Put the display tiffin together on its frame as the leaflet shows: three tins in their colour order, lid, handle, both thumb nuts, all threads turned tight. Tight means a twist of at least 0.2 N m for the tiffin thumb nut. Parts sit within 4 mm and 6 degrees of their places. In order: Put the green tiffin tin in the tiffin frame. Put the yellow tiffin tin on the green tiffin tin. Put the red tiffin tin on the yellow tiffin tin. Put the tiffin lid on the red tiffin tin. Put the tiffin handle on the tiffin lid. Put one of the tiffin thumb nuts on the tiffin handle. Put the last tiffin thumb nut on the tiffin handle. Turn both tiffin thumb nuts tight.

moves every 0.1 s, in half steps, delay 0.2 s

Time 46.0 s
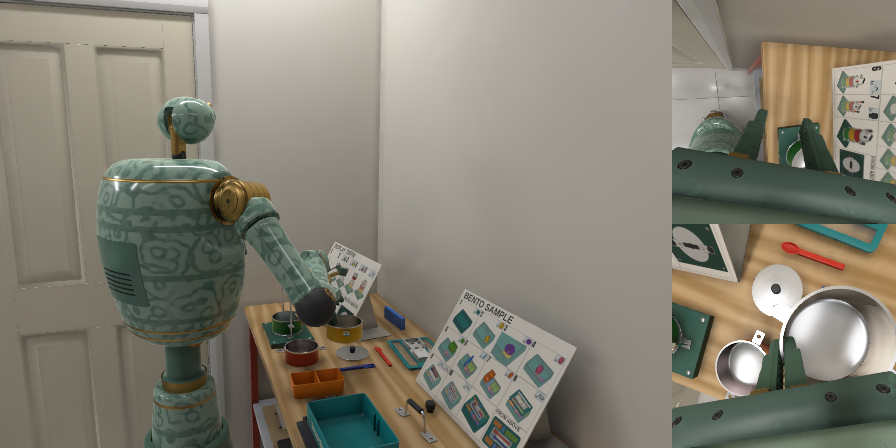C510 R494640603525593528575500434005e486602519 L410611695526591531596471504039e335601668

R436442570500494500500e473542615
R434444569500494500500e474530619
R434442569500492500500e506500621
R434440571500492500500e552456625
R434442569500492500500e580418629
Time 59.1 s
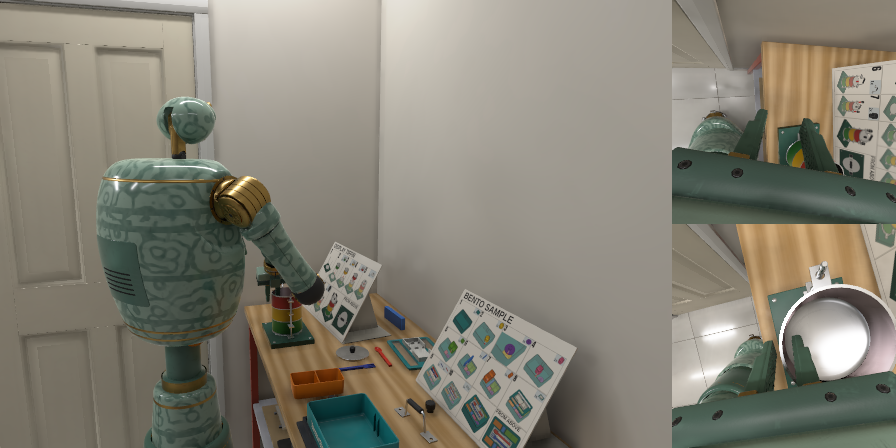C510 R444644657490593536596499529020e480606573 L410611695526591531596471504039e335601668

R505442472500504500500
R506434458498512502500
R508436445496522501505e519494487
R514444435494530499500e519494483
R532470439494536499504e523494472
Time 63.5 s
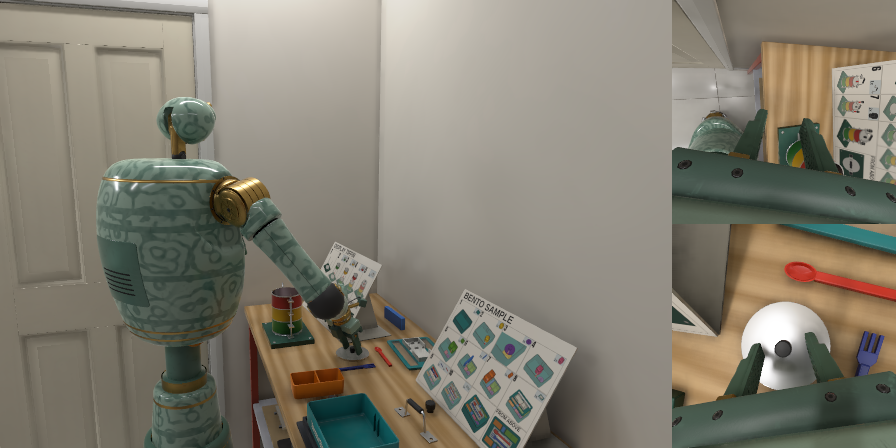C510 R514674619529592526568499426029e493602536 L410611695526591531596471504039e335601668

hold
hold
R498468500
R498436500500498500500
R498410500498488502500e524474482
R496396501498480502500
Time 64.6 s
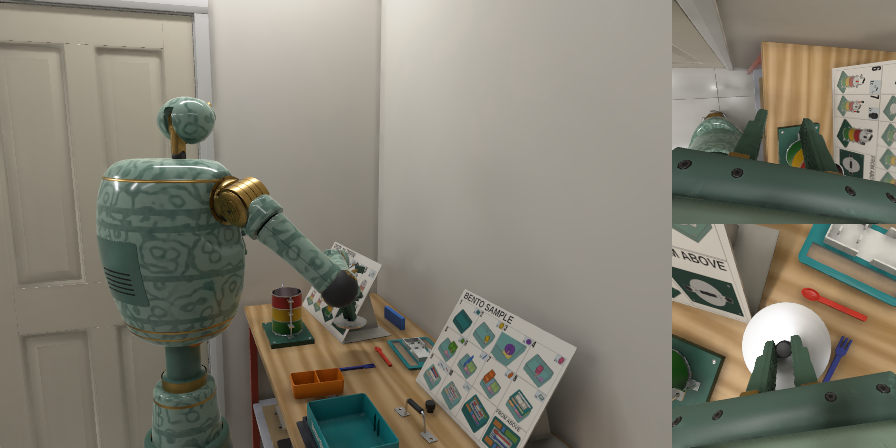C510 R510642622522593530582499442018e503591535 L410611695526591531596471504039e335601668

R416456560500474502500e489518571
R415460562500474500500e483518580
R415460562500474500500e483512582
R414458559502474500500e483506584
R414458559502474500500e479502584
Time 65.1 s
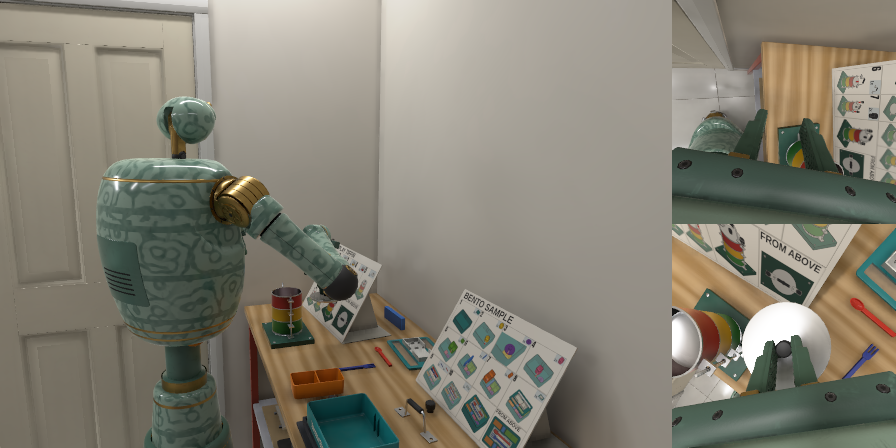C510 R490630636514593533593499463018e502594550 L410611695526591531596471504039e335601668

R414460559502474500500
R414462559502474500500
R419476556502472500500
R428496550504472501500e460508554
R456532531504478501500
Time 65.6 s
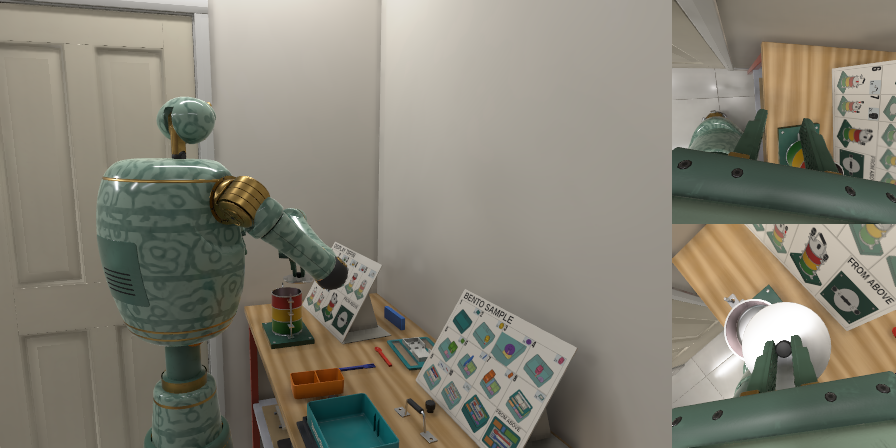C510 R464618654505593537599499490018e493593577 L410611695526591531596471505039e335601668

R486562510504486501500
R500564498
R503552496502498500500
R502528498
R500510498
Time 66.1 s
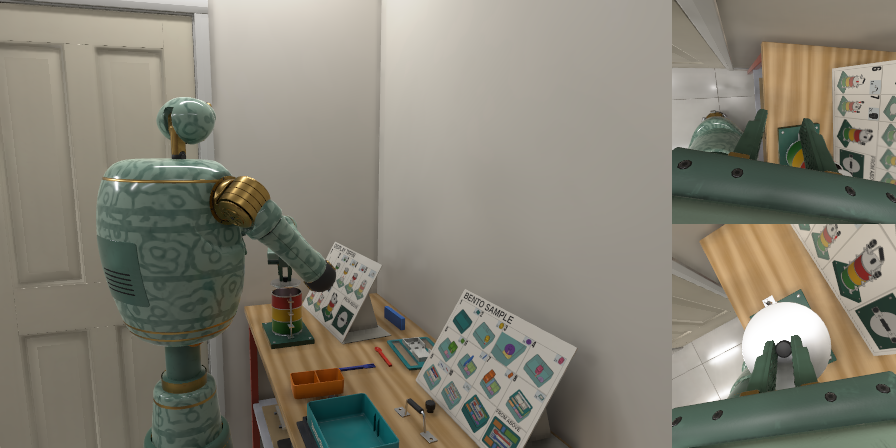C510 R456629660499592539600499504018e487599576 L410611695526591531596471504039e335601668

hold
R500500498
hold
R500498500
R500500500
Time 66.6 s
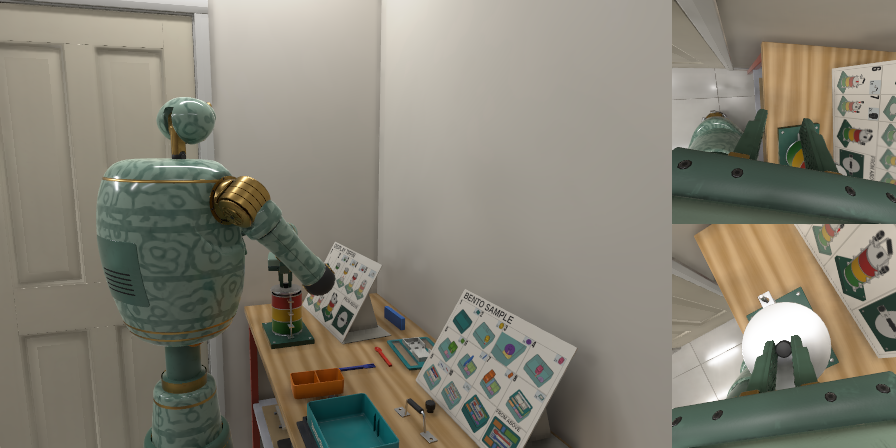C510 R456632660499592539600499505018e487600576 L410611695526591531596471504039e335601668

R502502500502500500500
R504506501
R502510500502500498500
R500512500
R500512498
R500510498
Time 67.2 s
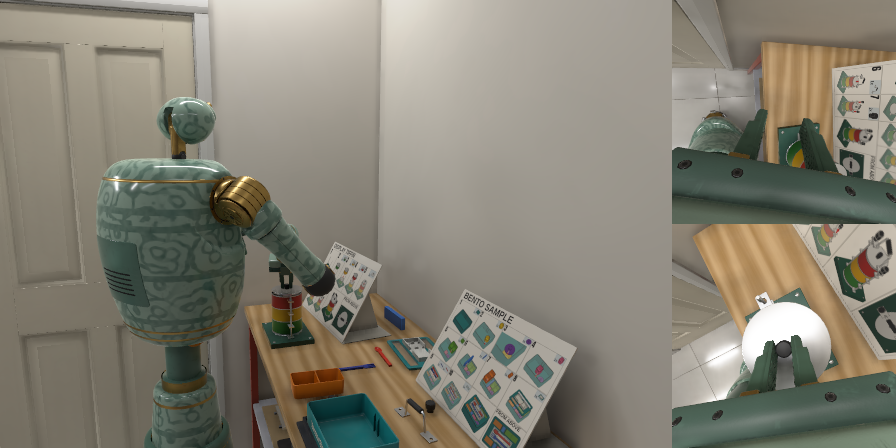C510 R456634660499592540600499505018e487601574 L410611695526591531596471504039e335601668

hold
hold
hold
R500506498500500500518
hold
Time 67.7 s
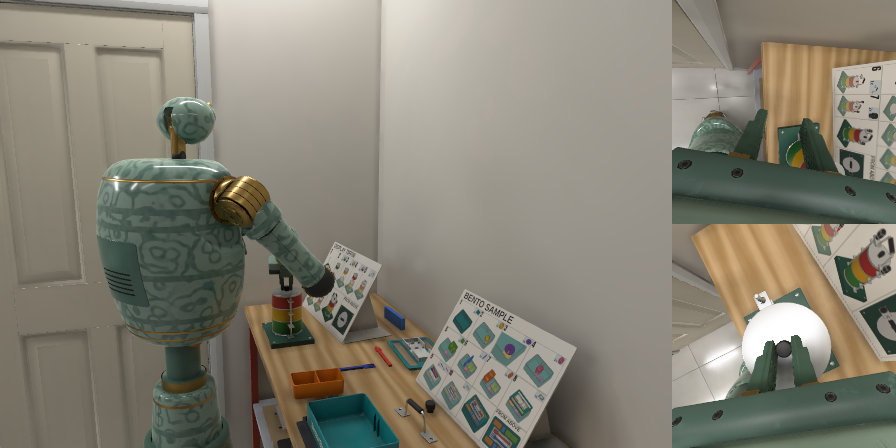C510 R457635660499591541600499505018e487601574 L410611695526591531596471504039e335601668

R500502500
hold
R499488494
R501466484
R507454475497518508500
R515458464493548517500e503500492
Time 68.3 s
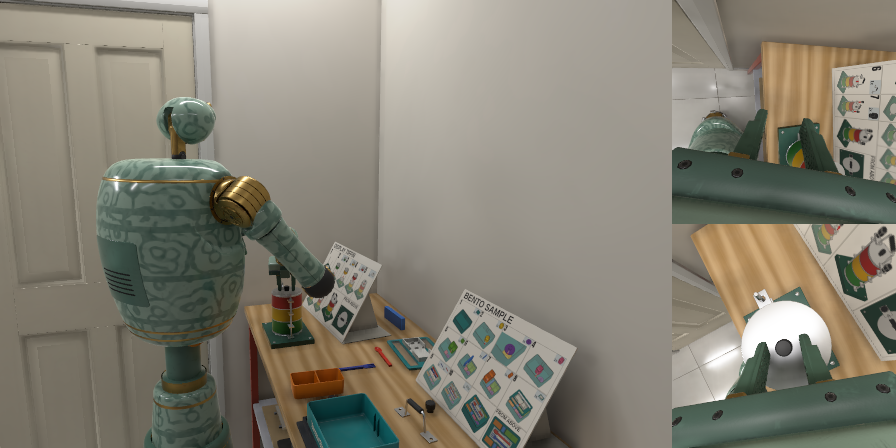C510 R457633659499591541600499505036e488600573 L410611695526591531596471504039e335601668

R527476452491572525500e502508476
R540500438491586527500e508512455
R550516428489592526500e511512441
R553520422491592527500e510510435
R551518422494592523503e511506431
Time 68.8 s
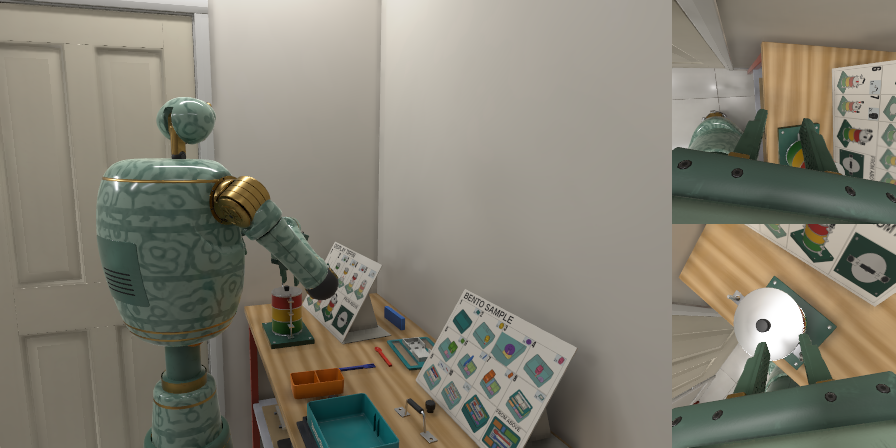C510 R464628646503594535585516449036e491602564 L410611695526591531596471504039e335601668

R551518424494594521500e510502433
R549518424494596521500e508498432
R549518424494594519500e507496430
R551518424497594516500e505492430
R551518422497596514500e505490430
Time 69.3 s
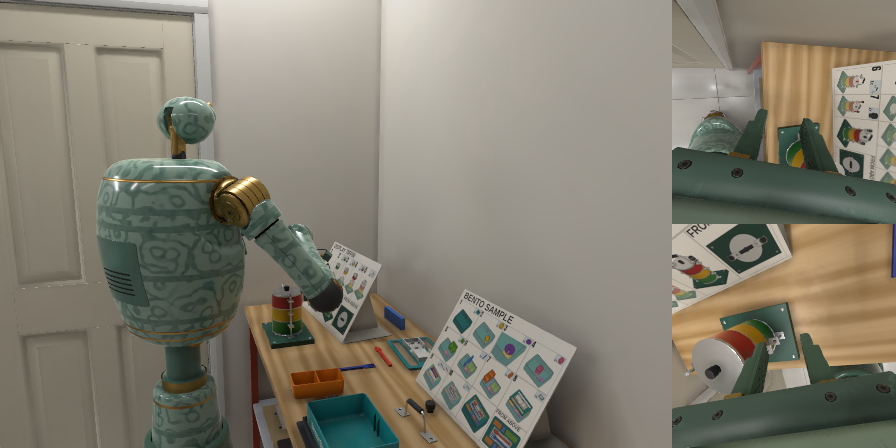C510 R477632626509596525510524403039e493602544 L410611695526591531596471504039e335601668

R551518422500596512500e503486429
R551518424500596510500e500484431
R551518424502596509500e496482432
R551518424503594507500e494480434
R549518424503594505500e492478435
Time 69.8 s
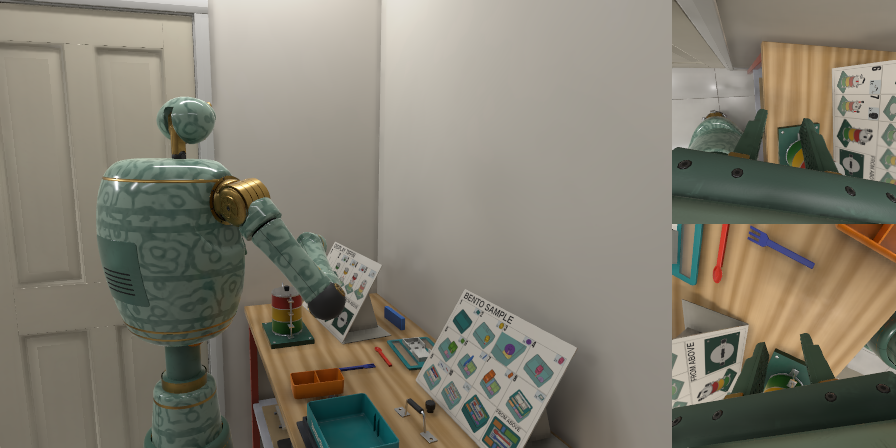C510 R491637605515598515428521434039e493599525 L410611695526591531596471504039e335601668

R549516424506594503500e489478439
R551516424506594499500e484480442
R550516426507594497500e479482447
R550516426509596498503e472486452
R549518424511596496500e466494455
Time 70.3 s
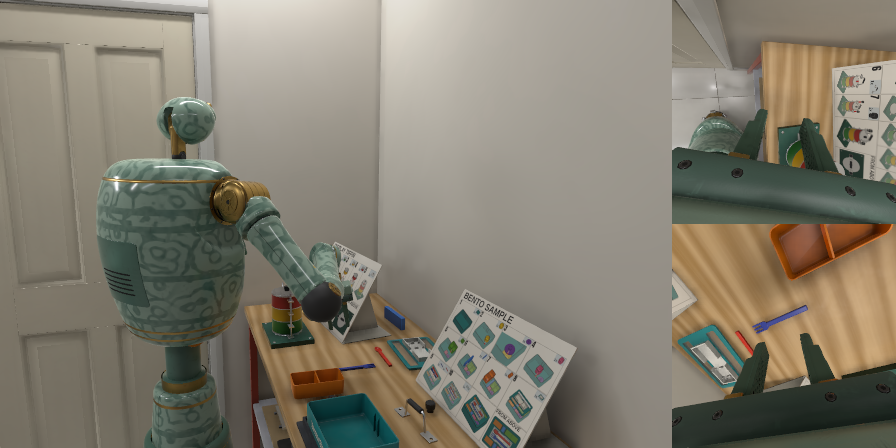C510 R505642584521598504404520517039e489593508 L410611695526591531596471504039e335601668

R548518425512594492500e461500460
R550516426512592490500e455508469
R551516424512592488500
R549516424515592486500
R548516425515592484500
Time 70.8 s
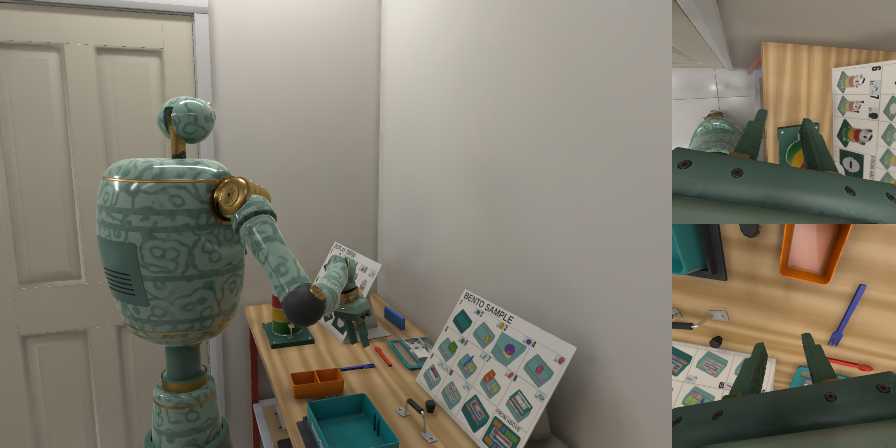C510 R519647563526596494456517588042e478593498 L410611695526591531596471504039e335601668

R548516425515592484500
R548516425518592481500
R549516424518592479500
R548516425518590477500
R548516427519588475500
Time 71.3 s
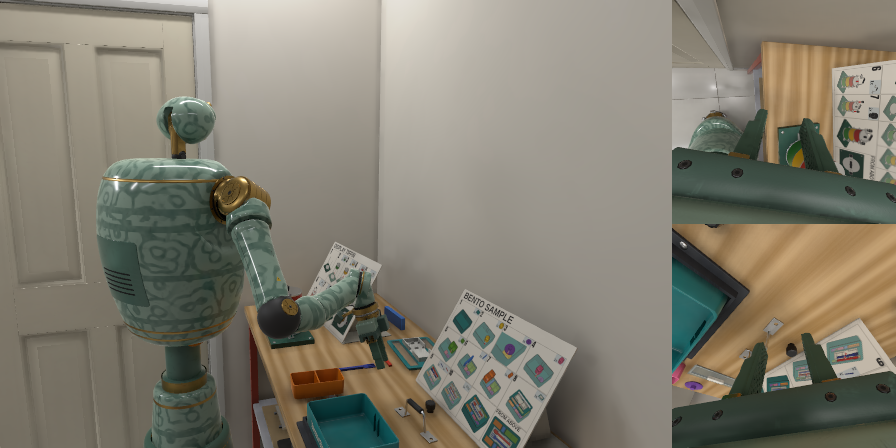C510 R533651542531594484542502591042e465600498 L410611695526591531596471504039e335601668

R542514439518574477503
R530510457513554482500e490516519
R517506473508534489500
R508502491503514494500
hold
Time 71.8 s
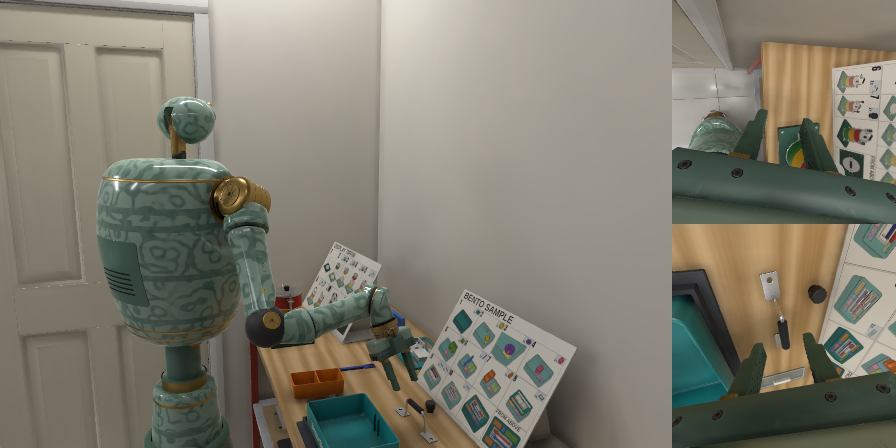C510 R543655525535590475588478543045e461606504 L410611695526591531596471504039e335601668

hold
hold
R498500500
hold
R500500500
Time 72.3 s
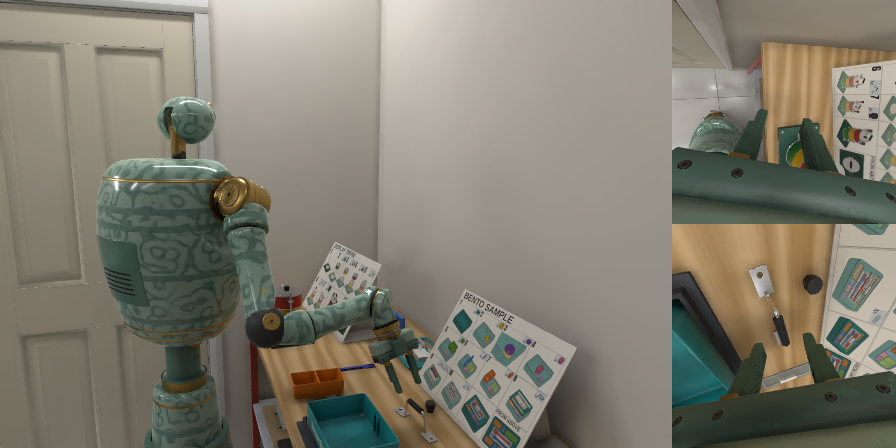C510 R544655525535590475589476540045e461606504 L410611695526591531596471504039e335601668

hold
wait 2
R506518491
R513538484502500502500
R515546484
R515542486
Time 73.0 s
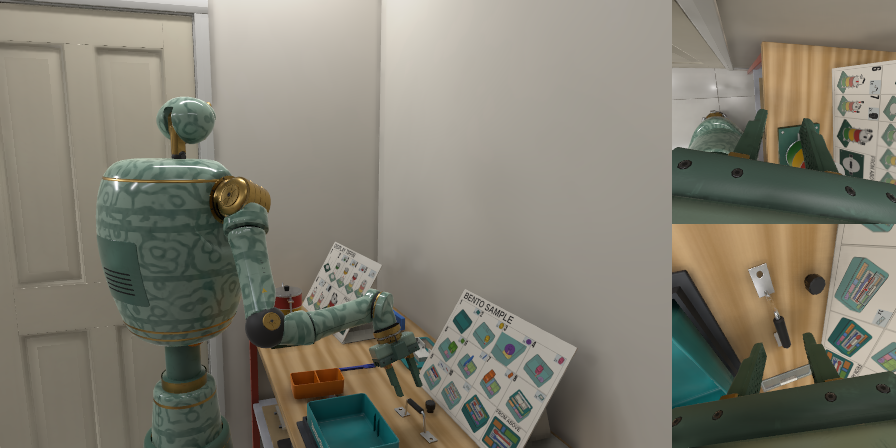C510 R545659523535590475589477540045e462606504 L410611695526591531596471504039e335601668

R514536488
R512528492
R507516495
hold
hold
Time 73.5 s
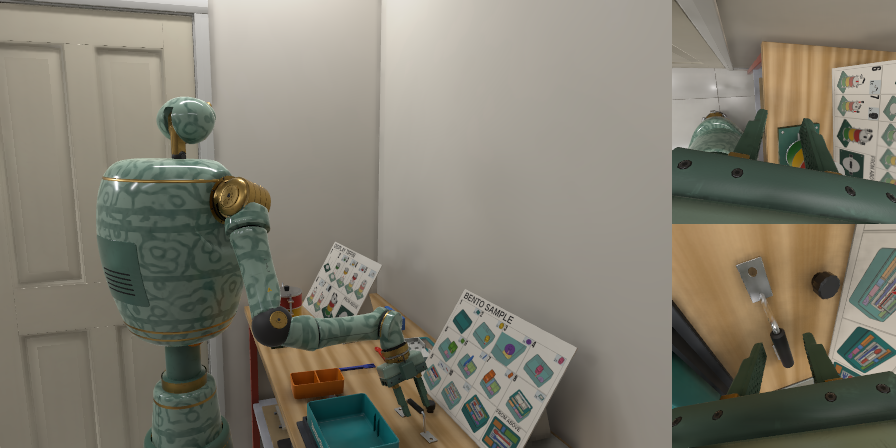C510 R549668520534591475589477540045e464606506 L410611695526591531596471504039e335601668

R498500500500500500460
R498500500500500500460
R500500500500500500470
hold
hold
